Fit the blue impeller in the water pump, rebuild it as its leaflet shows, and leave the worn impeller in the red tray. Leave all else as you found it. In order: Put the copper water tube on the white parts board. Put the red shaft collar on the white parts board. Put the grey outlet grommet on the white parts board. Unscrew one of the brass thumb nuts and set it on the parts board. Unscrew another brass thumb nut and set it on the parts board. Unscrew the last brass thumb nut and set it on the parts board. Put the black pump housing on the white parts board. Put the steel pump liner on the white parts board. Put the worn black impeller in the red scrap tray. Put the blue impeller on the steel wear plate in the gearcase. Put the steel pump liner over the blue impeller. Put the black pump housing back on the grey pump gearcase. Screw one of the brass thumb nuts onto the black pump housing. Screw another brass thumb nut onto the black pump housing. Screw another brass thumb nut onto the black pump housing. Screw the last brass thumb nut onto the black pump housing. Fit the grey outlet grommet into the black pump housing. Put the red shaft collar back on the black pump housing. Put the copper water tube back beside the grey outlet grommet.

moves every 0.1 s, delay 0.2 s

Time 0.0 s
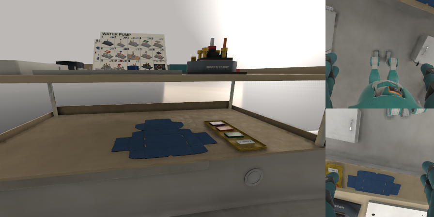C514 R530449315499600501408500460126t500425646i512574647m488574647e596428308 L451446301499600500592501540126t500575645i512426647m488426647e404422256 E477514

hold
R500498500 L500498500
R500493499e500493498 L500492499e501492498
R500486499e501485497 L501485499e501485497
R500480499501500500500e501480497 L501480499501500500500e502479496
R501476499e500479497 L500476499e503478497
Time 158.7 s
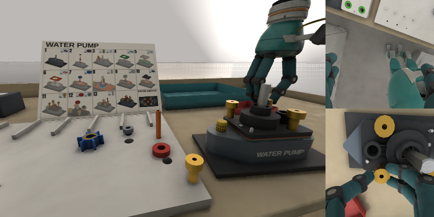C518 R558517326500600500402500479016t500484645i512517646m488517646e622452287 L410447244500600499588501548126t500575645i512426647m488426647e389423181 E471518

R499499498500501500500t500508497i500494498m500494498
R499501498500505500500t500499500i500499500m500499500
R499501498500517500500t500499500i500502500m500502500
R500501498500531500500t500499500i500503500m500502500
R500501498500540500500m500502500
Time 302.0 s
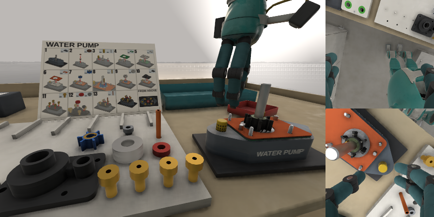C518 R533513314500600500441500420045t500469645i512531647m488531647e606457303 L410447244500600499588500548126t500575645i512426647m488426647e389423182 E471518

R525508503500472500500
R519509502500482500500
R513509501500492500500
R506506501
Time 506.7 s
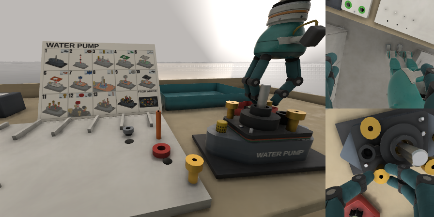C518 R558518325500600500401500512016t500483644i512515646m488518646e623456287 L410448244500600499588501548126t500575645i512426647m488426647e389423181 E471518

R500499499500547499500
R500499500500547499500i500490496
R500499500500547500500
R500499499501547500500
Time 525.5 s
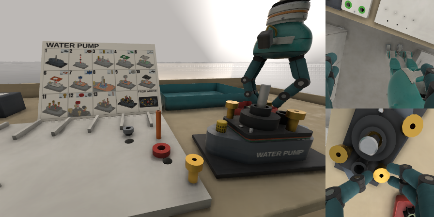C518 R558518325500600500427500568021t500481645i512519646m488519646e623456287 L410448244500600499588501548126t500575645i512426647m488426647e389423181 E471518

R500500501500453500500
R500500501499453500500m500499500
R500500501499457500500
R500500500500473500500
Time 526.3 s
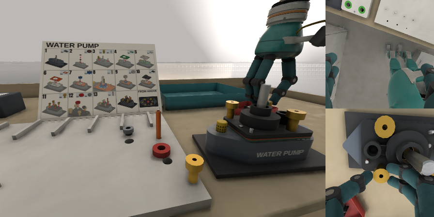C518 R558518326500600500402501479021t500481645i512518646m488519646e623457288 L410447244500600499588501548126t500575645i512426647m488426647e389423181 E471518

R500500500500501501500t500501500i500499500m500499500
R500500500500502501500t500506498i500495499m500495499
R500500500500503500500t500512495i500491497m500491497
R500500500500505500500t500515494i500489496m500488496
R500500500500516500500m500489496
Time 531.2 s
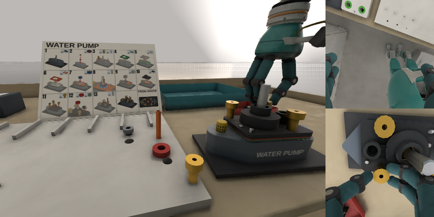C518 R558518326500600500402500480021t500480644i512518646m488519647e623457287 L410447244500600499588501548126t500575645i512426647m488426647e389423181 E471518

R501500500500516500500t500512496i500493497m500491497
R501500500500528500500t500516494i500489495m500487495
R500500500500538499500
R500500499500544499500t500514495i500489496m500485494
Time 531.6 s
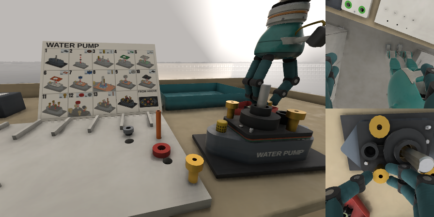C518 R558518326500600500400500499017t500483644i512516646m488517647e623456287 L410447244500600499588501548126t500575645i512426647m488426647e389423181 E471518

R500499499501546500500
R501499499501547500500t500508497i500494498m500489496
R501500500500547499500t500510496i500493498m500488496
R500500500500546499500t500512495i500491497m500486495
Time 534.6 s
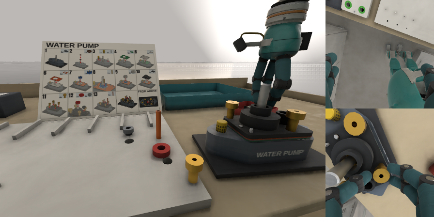C518 R557518325500600500528500596025t500479644i512519646m488522647e622457288 L410447244500600499588501548126t500575645i512426647m488426647e389423181 E471518

R498465499i500502501
R495461497i500502501
R481467487500497500500t500499500
R465479475500493500500t500499500i500501500
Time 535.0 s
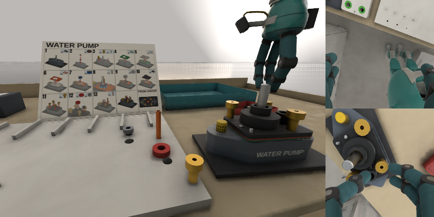C518 R556504325500600500528500596028t500477645i512522647m488523647e621454288 L410447244500600499588501548126t500575645i512426647m488426647e389423181 E471518

R456495469500489499500e472519533
R454509467499486499500e466516533
R454519466499484500500e464514530
R456524467499483501500e461518528
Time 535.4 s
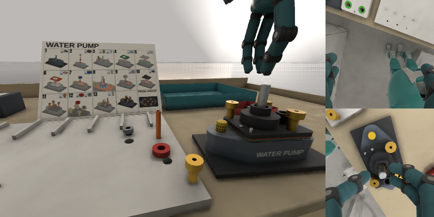C518 R538501312501600500512500599029t500476645i512523647m488523647e610462301 L410448244500600499588501548126t500575645i512426647m488426647e389423182 E471518

R457528468499483501500e456524527
R459531470499485501500e454522523
R464529475500488501500e460514516
R472526480500492501500e468514511
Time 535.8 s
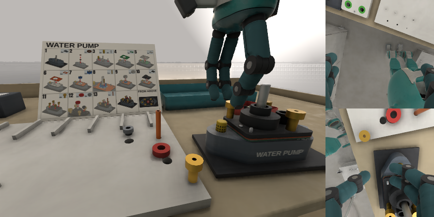C518 R519513298501600500488500599029t500476645i512523647m488523647e590471313 L410448244500600499588501548126t500575645i512426647m488426647e389423182 E471518

R482521486500496501500e479514506
R491517492
R496508497
R499503499
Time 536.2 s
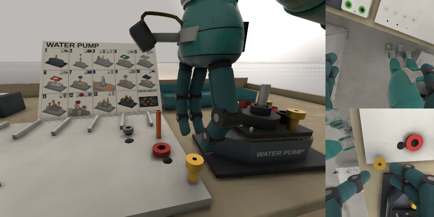C518 R510522291500600500480500598029t500476645i512523647m488523647e580476317 L410447244500600499588501548126t500575645i512426647m488426647e389423182 E471518

hold
hold
R501505500
R501511499499499500500
R501513499
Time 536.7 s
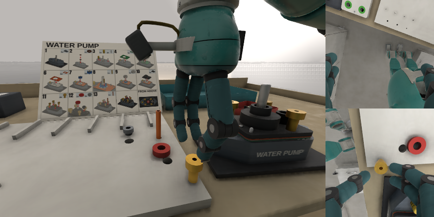C518 R510523291500600500480500598029t500476645i512523647m488523647e580477316 L410447244500600499588501548126t500575645i512426647m488426647e389423182 E471518

R500512500500500500500
R500510500
R500508500
R500505500
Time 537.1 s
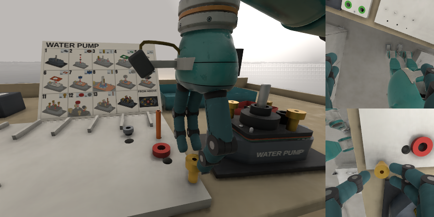C518 R510529291500600500479500598029t500476645i512523647m488523647e580481316 L410447244500600499588501548126t500575645i512426647m488426647e389423182 E471518

hold
hold
hold
Rt500505500i500495500m500495500
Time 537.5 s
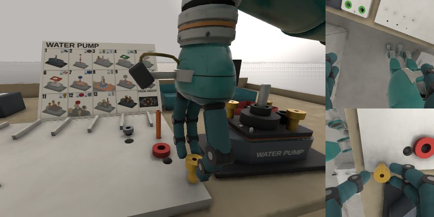C518 R510531291500600500479500598029t500476645i512523647m488523647e581481316 L410447244500600499588501548126t500575645i512426647m488426647e389423181 E471518

hold
Rt500505500i500495500m500495500
Rt500501500i500499500m500499500
Rt500505499i500496499m500496499
Rt500511496i500492497m500491497
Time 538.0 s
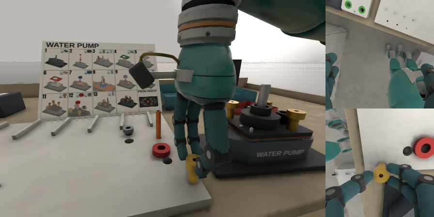C518 R510531291500600500479500598020t500481645i512518647m488518647e581481316 L410447244500600499588501548126t500575645i512426647m488426647e389423181 E471518

Rt500516493i500487495m500487495
Rm500487495
Rt500515494i500488496m500486495
Rt500514494
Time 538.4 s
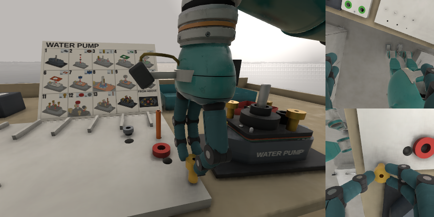C518 R510531291500600500479500598015t500484644i512516646m488517646e581481316 L410447244500600499588501548126t500575645i512426647m488426647e389423182 E471518

hold
hold
R501488500
R503475501500498500500
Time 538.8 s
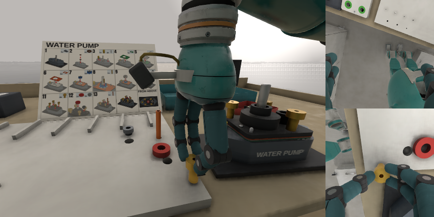C518 R510531291500600500479500598014t500484644i512516646m488516646e581481316 L410447244500600499588501548126t500575645i512426647m488426647e389423182 E471518

R511469506500490500500
R520468511500480500500
R523474513500469500500
R523482513500461500500
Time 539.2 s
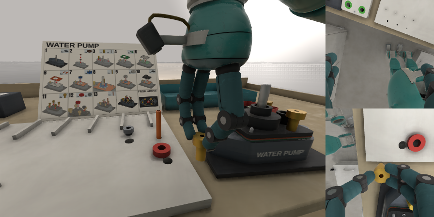C518 R514520292500600500469500595014t500484644i512515646m488516646e583476316 L410447244500600499588501548126t500575645i512426647m488426647e389423181 E471518

R521489512499458500500
R520492511499458500500
R520493511500458500500
R520494511500458500500
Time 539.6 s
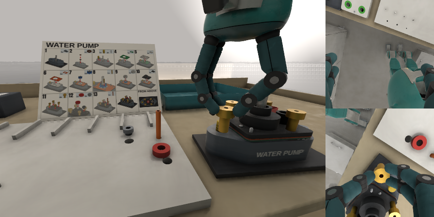C518 R525512298500600499417500556014t500484644i512515646m488516646e598469310 L410447244500600499588500548126t500575645i512426647m488426647e389423181 E471518

R520496510500458500500
R520498510500458500500
R519500510500462499500
R518503509500469499500
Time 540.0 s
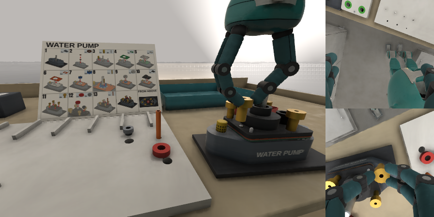C518 R534510303500600500400500495014t500484644i512515646m488516646e608466303 L410447244500600499588500548126t500575645i512426647m488426647e389423181 E471518

R513509507500481500500
R508512504500492500500
R503508502
hold
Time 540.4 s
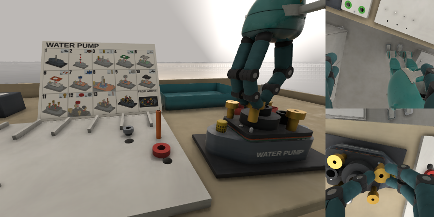C518 R540514306500600500406500465014t500484644i512515646m488516646e614464298 L410447244500600499588501548126t500575645i512426647m488426647e389423181 E471518

R500500500
hold
hold
R500502500
R500503500
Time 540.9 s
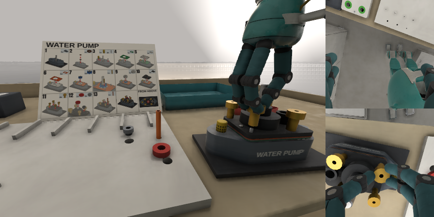C518 R540514307500600500406500465014t500484644i512515646m488516646e614464298 L410447244500600499588501548126t500575645i512426647m488426647e389423181 E471518

R500504500
R500504500
R500504499
R500504499
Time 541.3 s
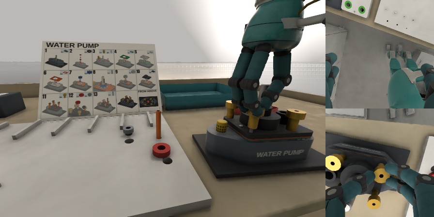C518 R540516307500600500406500465014t500484644i512515646m488516646e614465298 L410447244500600499588501548126t500575645i512426647m488426647e389423181 E471518

hold
R500501500
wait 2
R500500500500511500500
R500500499500524500500
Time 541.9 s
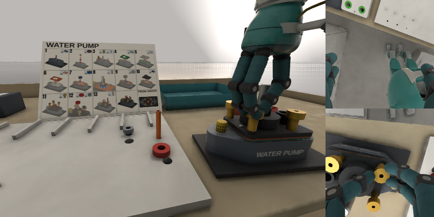C518 R540517306500600500406500465014t500484644i512515646m488516646e614465298 L410447244500600499588501548126t500575645i512426647m488426647e389423182 E471518

R500500499500536500500
R500500499501545500500
R500500499501548500500
R500500499500549500500
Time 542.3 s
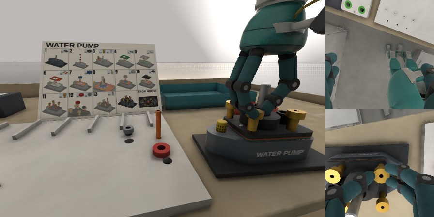C518 R540517306500600500400500507014t500484644i512515646m488516646e614464298 L410447244500600499588501548126t500575645i512426647m488426647e389423182 E471518

R500500499500549499500
R500500499500549499500
R500500499500549500500
R500500500500549500500
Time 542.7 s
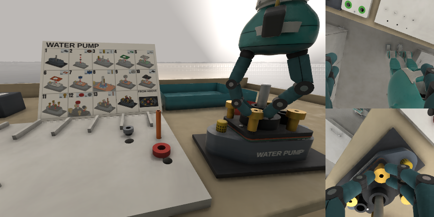C518 R540517306500600500431500572014t500484644i512515646m488516646e614464298 L410447244500600499588501548126t500575645i512426647m488426647e389423182 E471518

R500500500500549499500
R500500500500546499500
R500500500501528500500
R501500499501510500500
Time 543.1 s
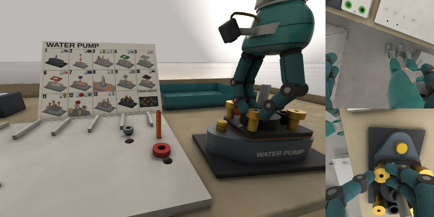C518 R539517306500600500498501600014t500484644i512515646m488516646e614463298 L410447244500600499588501548126t500575645i512426647m488426647e389423182 E471518

R501500499500502500500
hold
R500500500500500500500
hold
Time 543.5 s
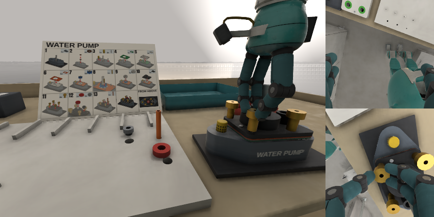C518 R539517306500600500515500599014t500484644i512516646m488516646e614463298 L410447244500600499588501548126t500575645i512426647m488426647e389423181 E471518

hold
hold
R501500500500498500500t500512495i500490496m500489496
R501500500499495500500t500505499i500496499m500495499
R501500500499483500500t500499500i500501500m500501500
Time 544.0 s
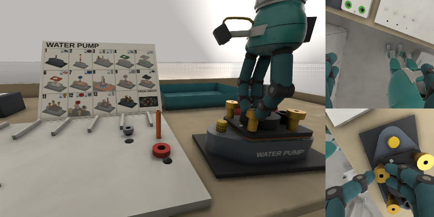C518 R539517306500600500515500599014t500484644i512515646m488516646e614463298 L410447244500600499588501548126t500575645i512426647m488426647e389423181 E471518

R501501499500469500500t500498500i500502500m500502500
R501501500500455500500t500498500i500502500m500502500
R501500500499446500500m500502500
R501500500499443500500
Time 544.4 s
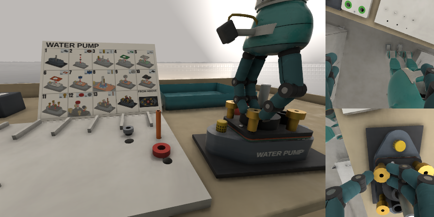C518 R540517306500600500470500595020t500482645i512519646m488518646e614464298 L410447244500600499588501548126t500575645i512426647m488426647e389423181 E471518

R501500500500442501500t500500499
R501500501500441501500i500499499
R500500501500442500500
R500500501499442500500
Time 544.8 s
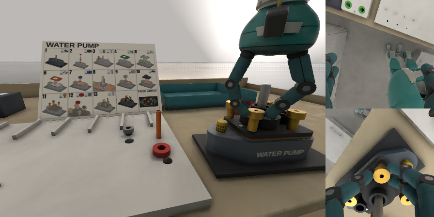C518 R540517306500600500407500537021t500481644i512519646m488520647e615465298 L410447244500600499588501548126t500575645i512426647m488426647e389423181 E471518

R500500501499446500500
R500500501500467500500
R500500500500488500500
hold
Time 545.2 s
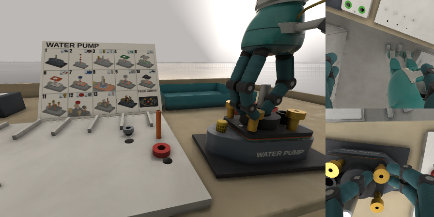C518 R540517306500600499405500469021t500481644i512519646m488520646e614466298 L410447244500600499588501548126t500575645i512426647m488426647e389423181 E471518

hold
R500500501500502500500t500501501i500498501m500496500
Rt500502501i500497501m500495500
R500500500501503500500i500497501m500499500
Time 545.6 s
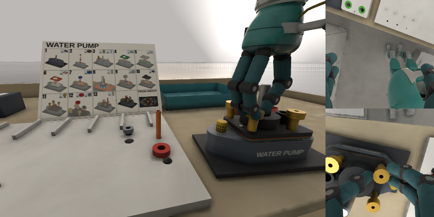C518 R540517306500600500406500465021t500481644i512519646m488520646e614467298 L410447244500600499588501548126t500575645i512426647m488426647e389423181 E471518

R500500500501506500500t500501499i500499499m500497499
R500500500500516500500t500508497i500494497m500492497
R500500500500529500500t500513495i500491496m500488496
R500500499500543500500
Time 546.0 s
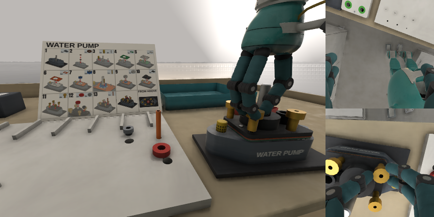C518 R540517306500600500404500473019t500482645i512517646m488518647e614466298 L410447244500600499588501548126t500575645i512426647m488426647e389423182 E471518

R500500499500553500500t500513495i500491497m500488496
R500500499500557500500i500490497
R499500499501558500500t500514494i500489496m500487495
R499500499501558499500e498494501
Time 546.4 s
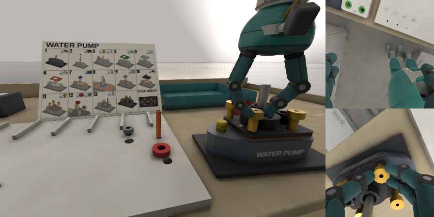C518 R540517306500600500414500550015t500484644i512515646m488517646e614465298 L410447244500600499588501548126t500575645i512426647m488426647e389423181 E471518

R500500499500558500500
R500500500500558500500
R499500500500555500500
R500500500500534500500
